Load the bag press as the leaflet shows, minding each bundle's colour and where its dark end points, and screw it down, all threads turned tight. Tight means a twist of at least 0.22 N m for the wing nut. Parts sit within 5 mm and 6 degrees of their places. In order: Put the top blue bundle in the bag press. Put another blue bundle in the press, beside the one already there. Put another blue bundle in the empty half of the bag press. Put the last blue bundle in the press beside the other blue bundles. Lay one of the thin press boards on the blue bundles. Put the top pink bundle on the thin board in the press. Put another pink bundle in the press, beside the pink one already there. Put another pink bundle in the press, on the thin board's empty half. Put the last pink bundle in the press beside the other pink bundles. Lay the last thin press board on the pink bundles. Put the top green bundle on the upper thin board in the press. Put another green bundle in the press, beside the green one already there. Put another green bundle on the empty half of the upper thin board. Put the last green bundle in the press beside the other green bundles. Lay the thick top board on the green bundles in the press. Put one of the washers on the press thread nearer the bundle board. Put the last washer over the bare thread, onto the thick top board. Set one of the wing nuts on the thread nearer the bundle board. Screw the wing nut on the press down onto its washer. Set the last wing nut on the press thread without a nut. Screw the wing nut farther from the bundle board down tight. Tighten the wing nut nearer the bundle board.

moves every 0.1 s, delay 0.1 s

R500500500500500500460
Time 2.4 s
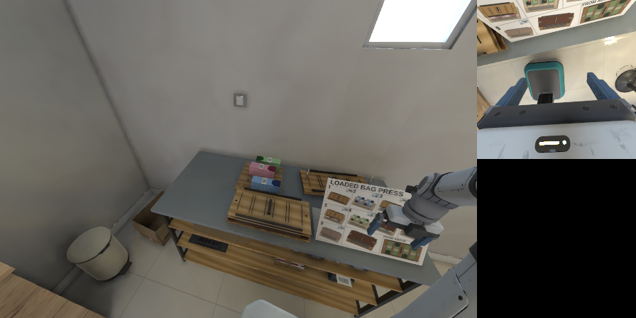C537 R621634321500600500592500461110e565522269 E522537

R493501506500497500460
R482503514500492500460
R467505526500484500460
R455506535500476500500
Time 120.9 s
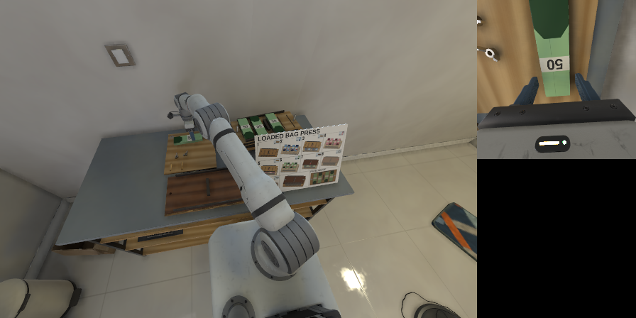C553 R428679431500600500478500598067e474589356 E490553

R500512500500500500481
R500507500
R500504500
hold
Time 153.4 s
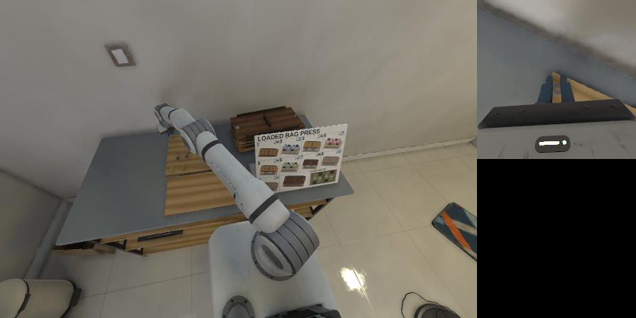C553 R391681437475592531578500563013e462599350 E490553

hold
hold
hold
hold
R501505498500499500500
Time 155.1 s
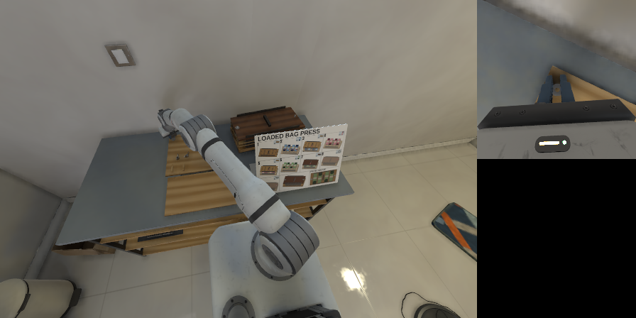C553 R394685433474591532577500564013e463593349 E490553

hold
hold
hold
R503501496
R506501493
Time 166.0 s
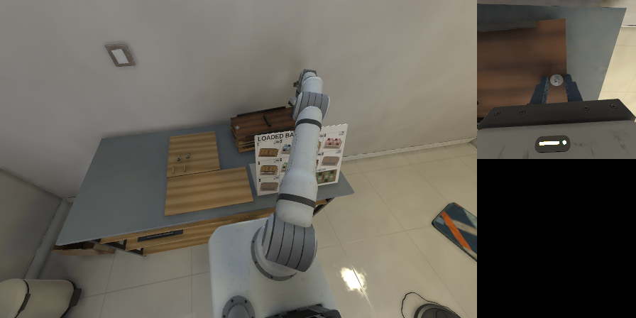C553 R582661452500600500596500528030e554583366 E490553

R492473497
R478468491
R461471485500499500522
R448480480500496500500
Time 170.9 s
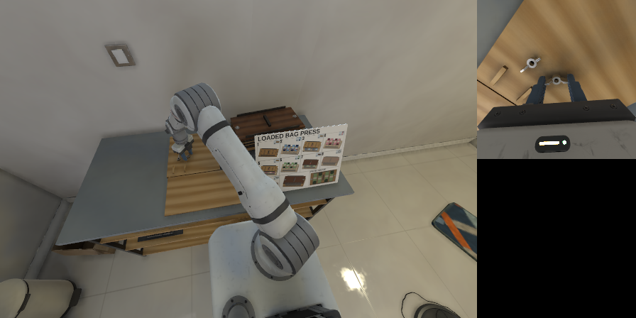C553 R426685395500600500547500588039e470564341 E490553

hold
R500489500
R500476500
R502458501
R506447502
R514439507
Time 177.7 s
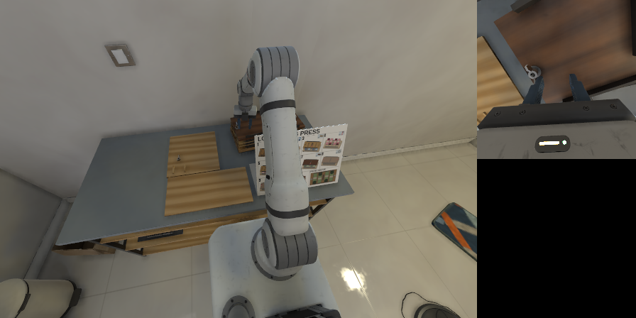C553 R503657423500600501600500495046e514545347 E490553

R484500511
R490500518
R499500522
R505500522
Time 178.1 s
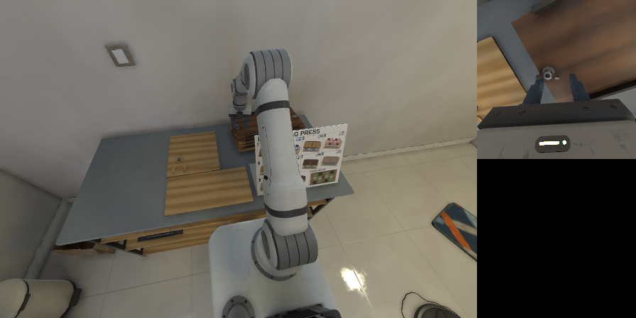C553 R498657427500600500600500495047e512550351 E490553

R513500516
R518500507
R518500497
R517500489
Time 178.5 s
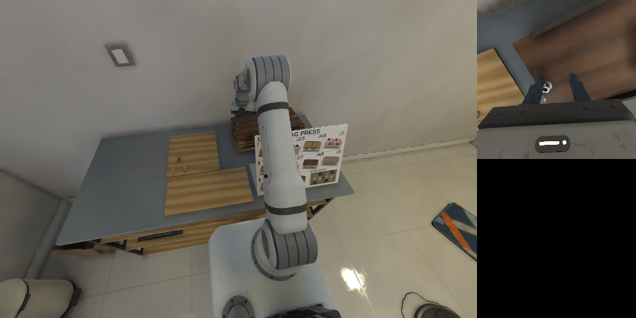C553 R503658432500600500600500495047e515552353 E490553

R511500482
R503499477
R494499479
R488499483
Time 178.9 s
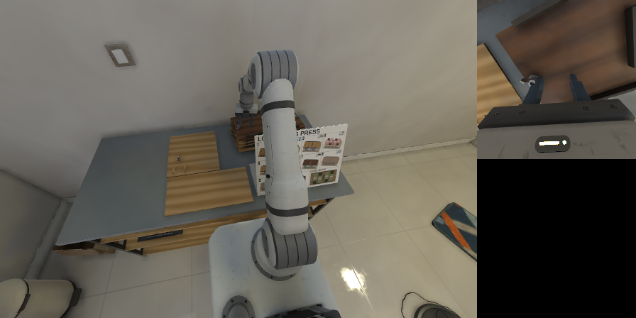C553 R506658426500600501600500494047e515546348 E490553

R482500491
R480500500
R484500509
R490500517
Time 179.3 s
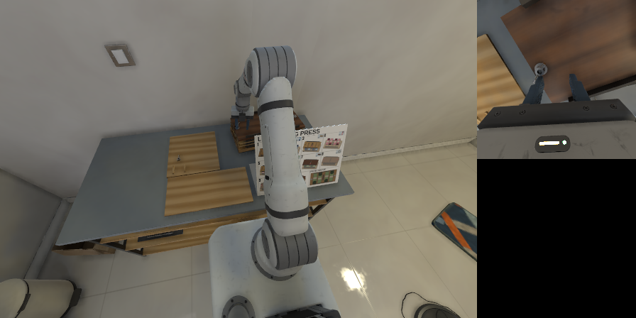C553 R500658423500600500600500495046e512547348 E490553

R498500522
R503500523
R511501518
R517501509
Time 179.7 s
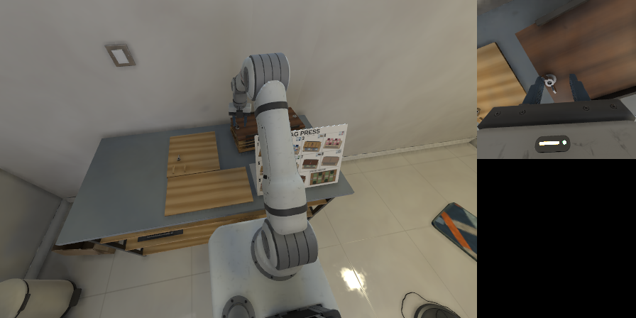C553 R499658431500600500600500495047e513552353 E490553

R519500498
R518499491
R513500483
R505499478
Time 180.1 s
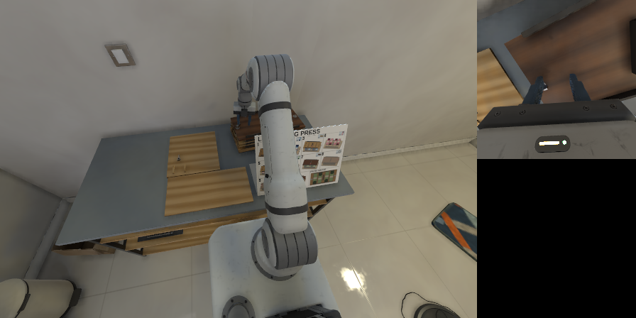C553 R506658430500600500600500495047e516550351 E490553

R496500478
R489499481
R483500489
R480500499
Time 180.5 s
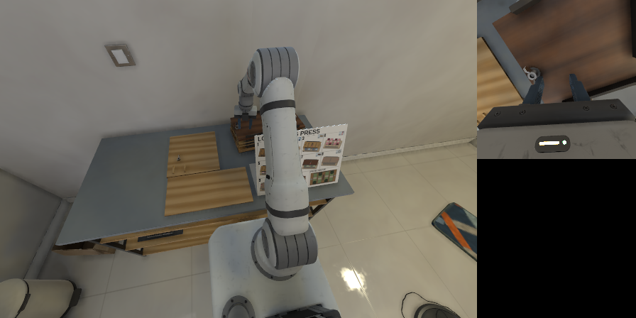C553 R504658423500600500600500495046e514545347 E490553

R483500508
R488500516
R496500522
R502500523
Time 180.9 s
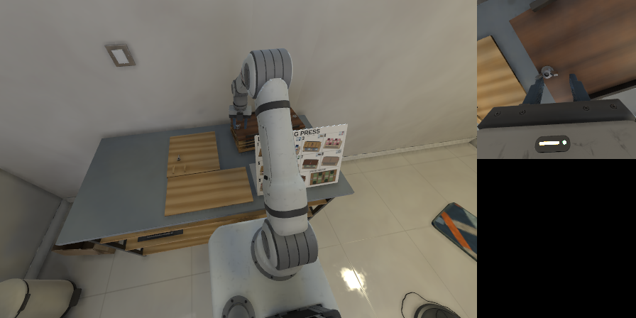C553 R499658425500600500600500495047e512548349 E490553

R510500518
R516500510
R519500500
R519500493
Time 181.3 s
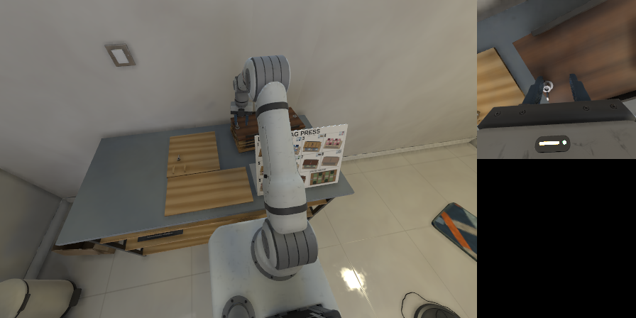C553 R502658432500600500600500495047e514552353 E490553

R514500485
R506500479
R497499478
R491500480
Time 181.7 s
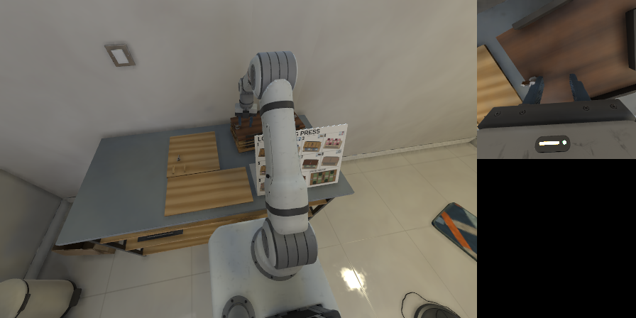C553 R506658426500600500600500495047e516547349 E490553

R484500488
R480500497
R483500507
R487500514
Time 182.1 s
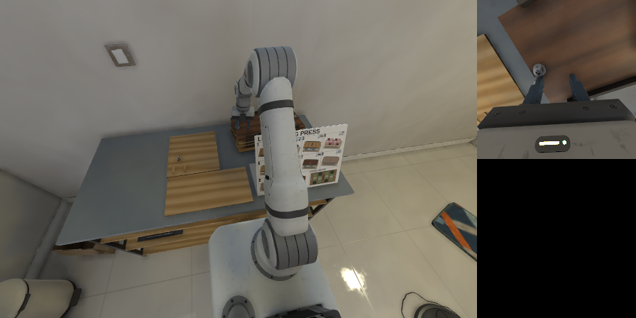C553 R500658423500600500600500495046e512547348 E490553

R494500521
R500500523
R509500520
R516500512
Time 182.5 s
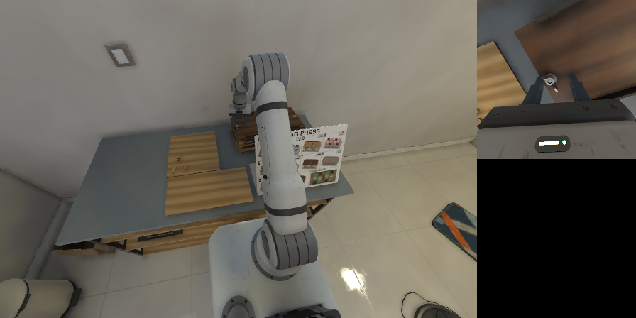C553 R499659430500600500600500495047e512552353 E490553

R519499502
R519500494
R515500486
R507500480
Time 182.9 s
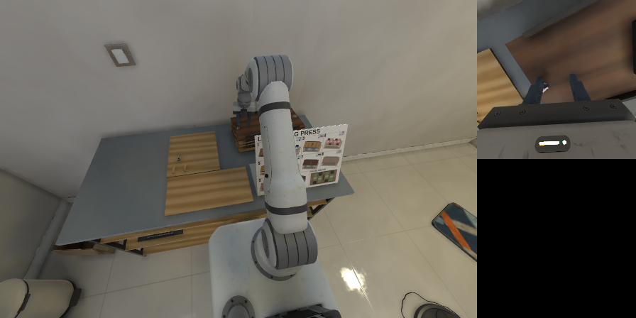C553 R506659431499600500600501495047e516550352 E490553

R498499478
R492499479
R485499486
R480500495
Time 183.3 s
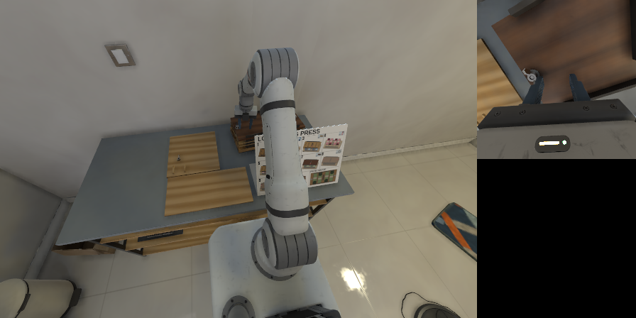C553 R505659424500600500600500494047e515546348 E490553

R482501505
R486500513
R493500520
R499500522
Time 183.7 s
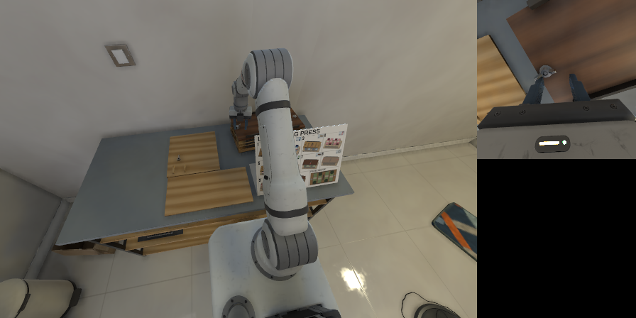C553 R499659426500600500600500495046e512549350 E490553

R507500520
R513500514
R511500507
R506500503
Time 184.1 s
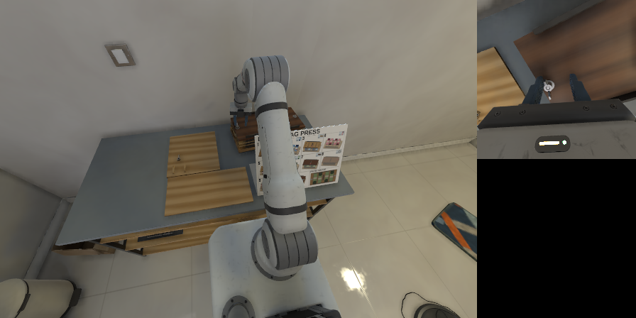C553 R501659432500600500600500495047e513552353 E490553

hold
hold
hold
R502481499
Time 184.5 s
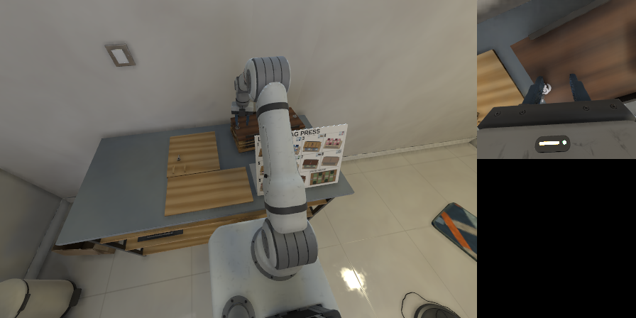C553 R502659433500600500600500495047e514553354 E490553

R499464498
R484459491500497500500
R466471483500492500505
R450486477500483499500
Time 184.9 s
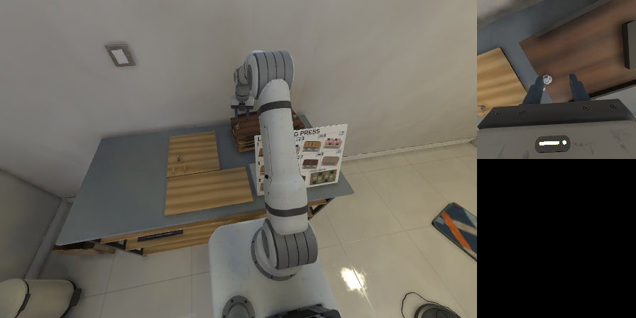C553 R498647431500600500600500497047e511546348 E490553

R443493473500475500500
R439498470499468500500
R438499470500465500500
R439500470500462500500
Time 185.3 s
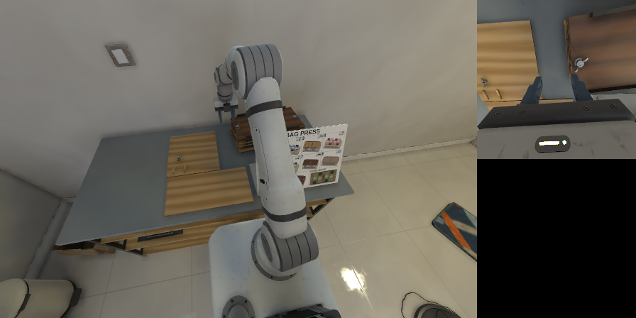C553 R475644420500600500594500533052e500543341 E490553

R439500470500461500500
R440500471499460500500
R439500471500460500500
R439500471500461501500
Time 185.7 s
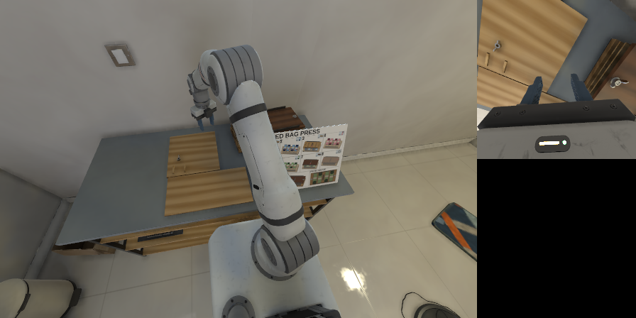C553 R451644409501600500564500577052e489543336 E490553

R439501470500463501500
R441506471499466500500
R444515473500469500500
R454532478500477500500
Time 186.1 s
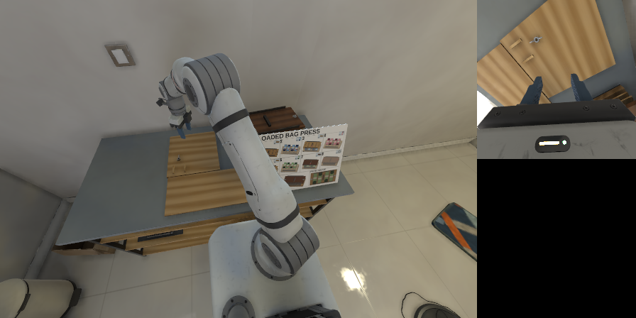C553 R430645399500600500524500597052e480545332 E490553

R466548483500485501500
R479559490500493501500
R488560494500497501500
R494550497
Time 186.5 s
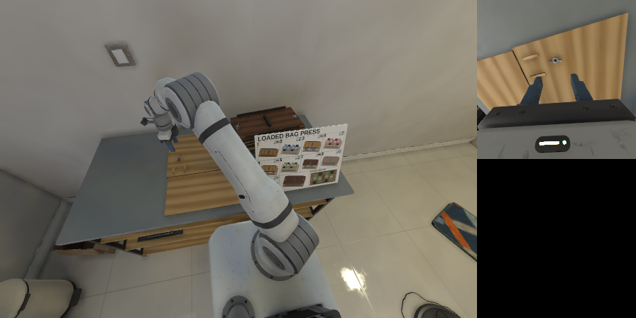C553 R415662392500600500499500600052e469556333 E490553

R498537498
R500519500
hold
hold
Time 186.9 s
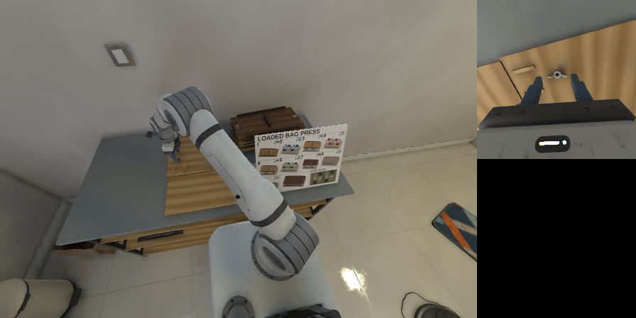C553 R413678391500600500499500600052e465564337 E490553

R500499500
hold
R500503500500501500500
R500509500500502500500
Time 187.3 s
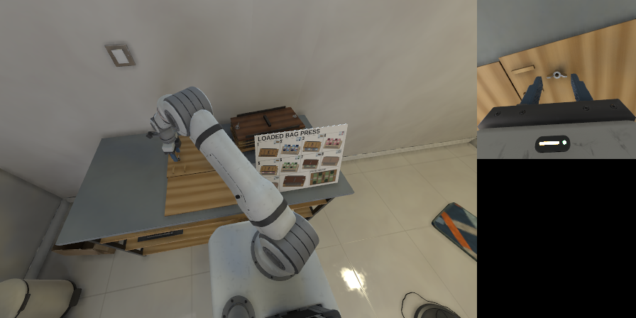C553 R413678391500600500499500600052e465564337 E490553

R501514500500502500500
R501515500
R501512500500501500478
R500507500
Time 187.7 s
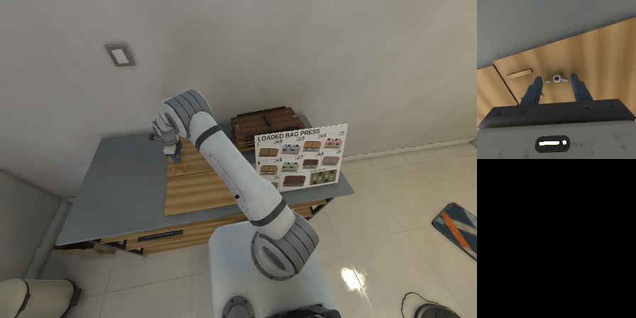C553 R414684391500600500501500600052e464567338 E490553

R500503500500500500500
hold
hold
hold
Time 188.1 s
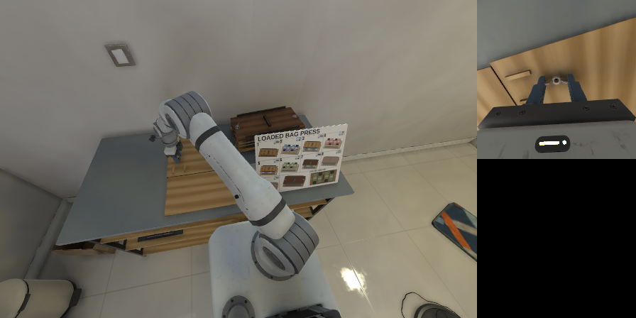C553 R413685391500600500501500600039e463568338 E490553

hold
R500489500
R500476500
R502459501
R505449501
R512442505
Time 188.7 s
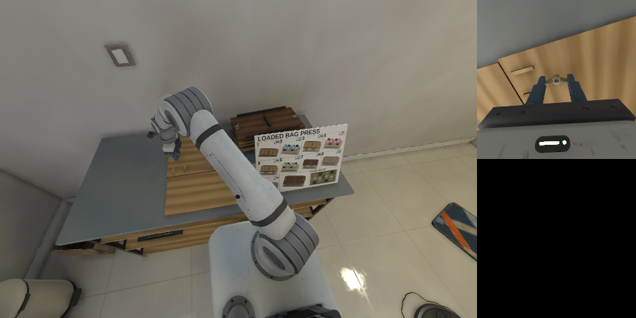C553 R414676391500600500501500600039e465563336 E490553

R521441508
R534447513
R544455517500499500500
R553468520
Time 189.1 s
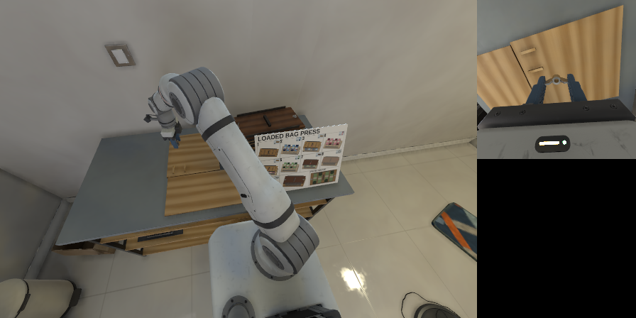C553 R424652395500600500501500600039e478547332 E490553

R558479521500498499500
R561490522500498499500
R562496523500498499500
R563498524500498500500
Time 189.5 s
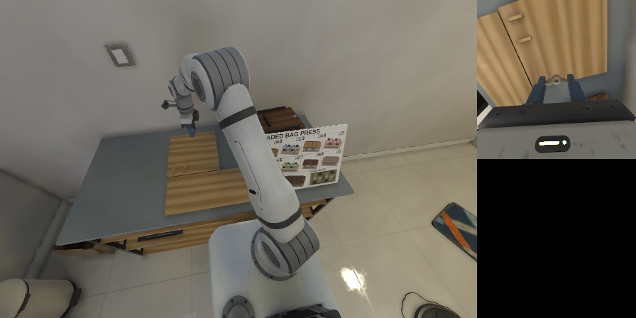C553 R447644403500600500498500600039e491540334 E490553

R563499524500498500500
R563500523500498499500
R562500523500497499500
R562500523
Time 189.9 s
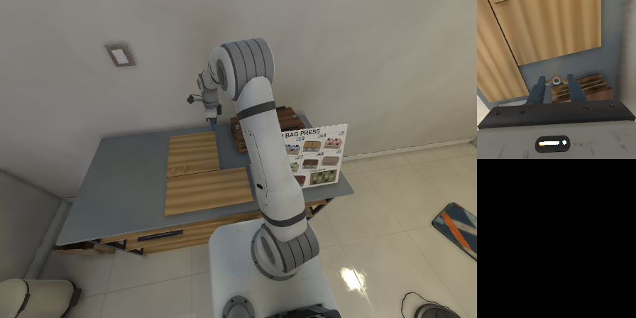C553 R469644411500600500496500600039e500539337 E490553

R563500524500498500500
R563500523501497500500
R563499523501497499500
R562499523500497499500
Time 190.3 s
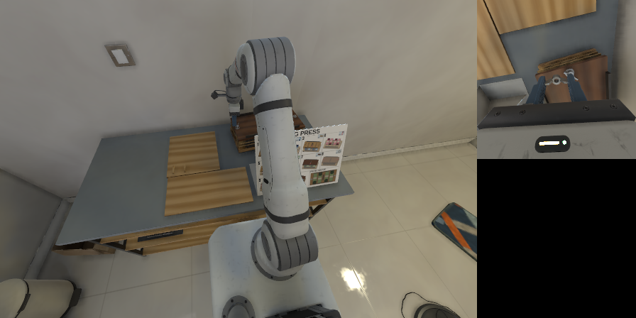C553 R497644421499600500491500600039e514540342 E490553

R562500523500498499500
R562501523500498500500
R563500523501498500500
R563499523500497500500
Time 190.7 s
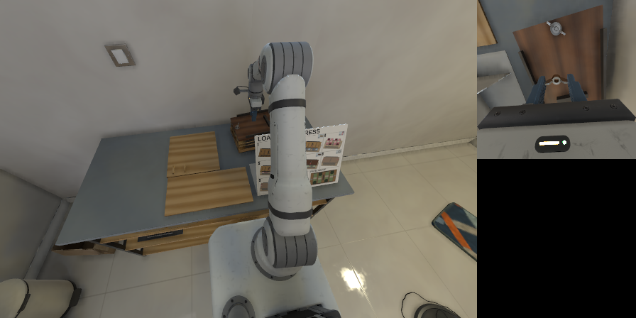C553 R522644431500600500488500599039e526545348 E490553

R563500524
R562500523500498499500
R562501523501498499500
R562502523501498499500
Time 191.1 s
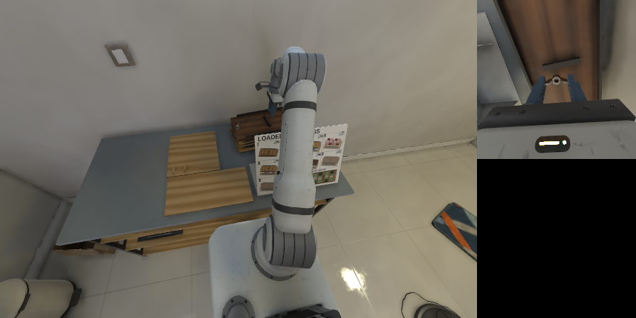C553 R547644440500600499485501599039e537554355 E490553

R562504523
R561509522500499500500
R556513520
R542519515
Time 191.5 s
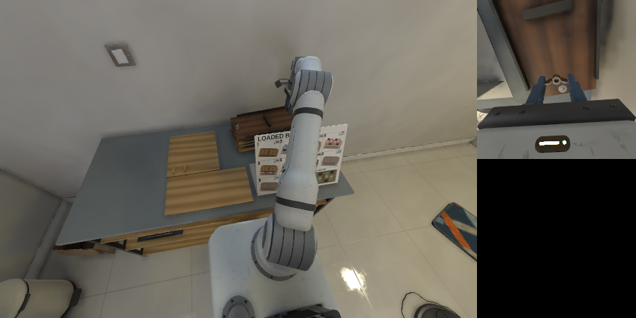C553 R572646449500600499483500599039e550571362 E490553

R525520509
R510514504
hold
hold
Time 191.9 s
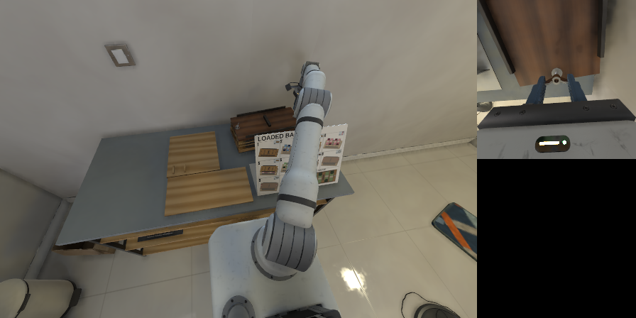C553 R582653452500600500483500599039e554580365 E490553

hold
R500500500500499500500
hold
R500504500
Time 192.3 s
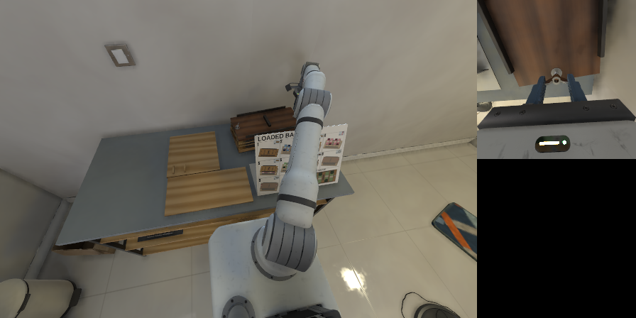C553 R582653452500600500482500598039e554580365 E490553

R500508500
R500510500
R500507500
R500505500
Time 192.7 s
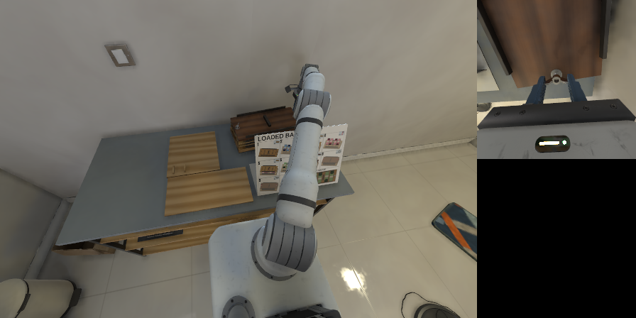C553 R582656452500600500482500598039e554581365 E490553

R499503500
R499503500
hold
R499501499
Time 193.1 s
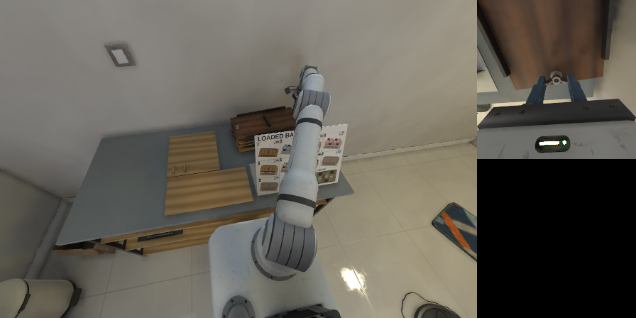C553 R582657452500600500482500598039e554581365 E490553

R499500499
hold
R500501500
hold
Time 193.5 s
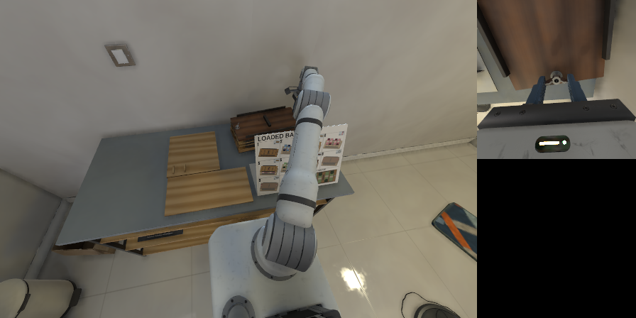C553 R582657452500600500482500598039e554581365 E490553

R499501500
hold
hold
R499501500500522500500
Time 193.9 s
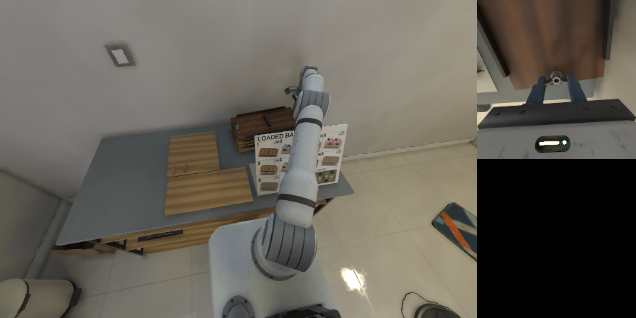C553 R582657452500600500482500598039e554582365 E490553

R499501500500545500500
R499501500500557500500
R499501500500555500510
R499501500500536500508
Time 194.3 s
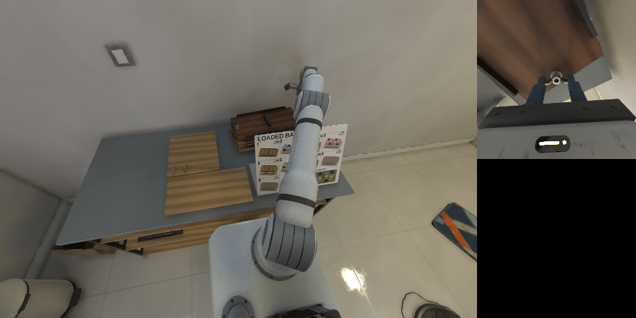C553 R582657452500600500547500588039e554582365 E490553

R499501500500516500500
hold
hold
hold
R493499506
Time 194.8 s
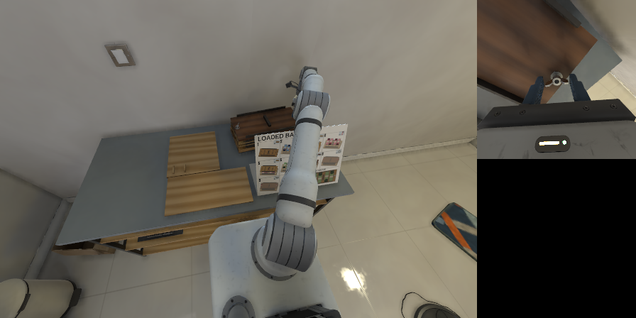C553 R581658452500600500558500581047e554582365 E490553

R486498511
R485499503
R491500489
R503498483
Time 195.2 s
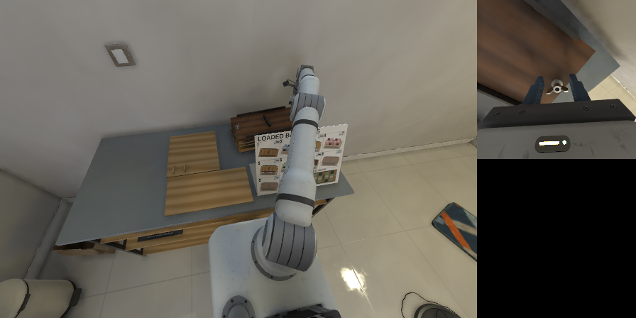C553 R577658453501600499558500581047e551580365 E490553

R512499485
R517501487
R517500482500500500500
R507499480
